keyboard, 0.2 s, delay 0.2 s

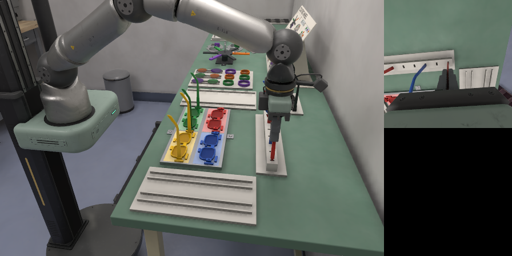R 197 410 637, 2 100 0, -18 0 -98, 3. Camera 522, -1 51 86, 100 3 0

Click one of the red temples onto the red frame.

> a6 w11 x3
